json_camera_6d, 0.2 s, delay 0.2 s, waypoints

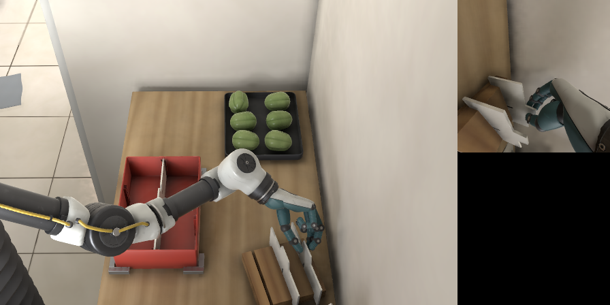R 165 201 1222, 24 97 -4, 95 -23 23, 10, tips 15 34 125, 23 59 126, 6 60 125, -10 40 66, -22 39 59. Base. Camera 1140, 0 -67 -74
{"arm": {"position": [0.165, 0.201, 1.222], "rotation": [-0.211, 0.094, 0.973, 0.947, -0.225, 0.227], "gripper": 0.010, "thumb": [0.015, 0.034, 0.125], "index": [0.023, 0.059, 0.126], "middle": [0.006, 0.060, 0.125], "ring": [-0.010, 0.040, 0.066], "little": [-0.022, 0.039, 0.059]}, "base": [0.000, 0.000, 0.000]}

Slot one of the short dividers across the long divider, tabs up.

{"arm": {"position": [0.165, 0.202, 1.222], "rotation": [-0.211, 0.095, 0.973, 0.947, -0.227, 0.227], "gripper": 0.000, "thumb": [0.015, 0.043, 0.125], "index": [0.023, 0.050, 0.126], "middle": [0.006, 0.052, 0.125], "ring": [-0.010, 0.040, 0.065], "little": [-0.022, 0.040, 0.059]}, "base": [0.000, 0.000, 0.000]}
